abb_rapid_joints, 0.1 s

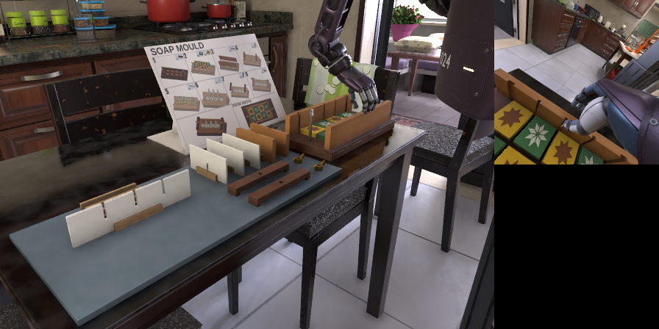R joints -35 113 -48 83 -42 62 2, 80 -568 868, -19 -18 -97, -78 63 4, 27, tips 13 19 105, 17 59 106, 4 59 105, -11 59 102, -23 61 92. Torso joints 672. Base. Camera 349 471 1166, 4 -91 -42, -100 -4 -1
MoveAbsJ [-34.7,113.0,-48.4,82.7,-42.0,62.4,1.9], vmax, fine, tool0;
g_MoveTo 26.7;
Set_thumb [13.0,19.5,104.7];
Set_index [17.5,58.8,105.6];
Set_middle [3.5,58.9,105.5];
Set_ring [-10.8,59.3,101.9];
Set_little [-22.8,61.0,91.6];
Set_torso [672.1];
Set_base [0.0,0.0,0.0];

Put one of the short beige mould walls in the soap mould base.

MoveAbsJ [-29.0,115.4,-52.9,83.1,-34.1,66.0,1.2], vmax, fine, tool0;
g_MoveTo 26.6;
Set_thumb [12.8,18.8,104.7];
Set_index [17.5,59.5,105.6];
Set_middle [3.5,58.8,105.5];
Set_ring [-10.8,59.7,102.0];
Set_little [-22.8,60.8,91.6];
Set_base [0.1,0.1,0.0];
